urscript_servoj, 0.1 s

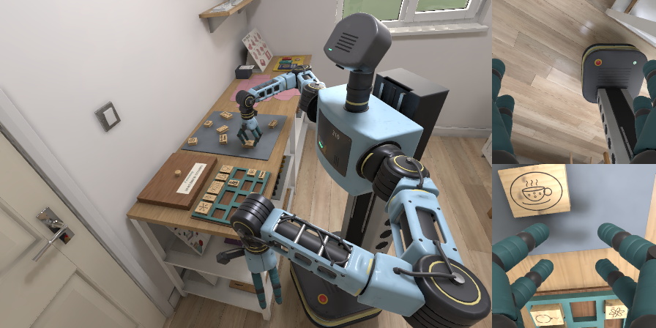R joints 101 110 -106 130 -96 88 59, 303 -421 78, 1 1 -100, -78 62 0, 40, tips 19 -28 131, 19 28 131, -19 28 131, -19 -28 131. L joints 100 68 -88 112 98 -98 135, 431 286 181, 0 0 -100, 0 -100 0, 112, tips 19 66 131, 19 -66 131, -19 -66 131, -19 66 131. Torso joints 662. Base. Camera 464 582 777, -9 -77 -64, -97 22 -12
servoj([1.7689, 1.9161, -1.8465, 2.2685, -1.6762, 1.5364, 1.0352]) # right
rq_move(164) # right
set_thumb([0.019, -0.028, 0.131]) # right
set_index([0.019, 0.028, 0.131]) # right
set_middle([-0.019, 0.028, 0.131]) # right
set_ring([-0.019, -0.028, 0.131]) # right
servoj([1.7427, 1.1850, -1.5437, 1.9599, 1.7044, -1.7172, 2.3572]) # left
rq_move(0) # left
set_thumb([0.019, 0.066, 0.131]) # left
set_index([0.019, -0.066, 0.131]) # left
set_middle([-0.019, -0.066, 0.131]) # left
set_ring([-0.019, 0.066, 0.131]) # left
set_torso([0.662])
set_base([0.000, 0.000, 0.0000])

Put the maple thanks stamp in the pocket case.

servoj([1.7938, 2.1539, -1.8383, 2.2423, -1.7187, 1.5862, 0.8023]) # right
set_middle([-0.019, 0.029, 0.131]) # right
servoj([1.7367, 1.1860, -1.5484, 1.9625, 1.6975, -1.7092, 2.3574]) # left
set_torso([0.666])
set_base([0.000, 0.000, -0.0002])
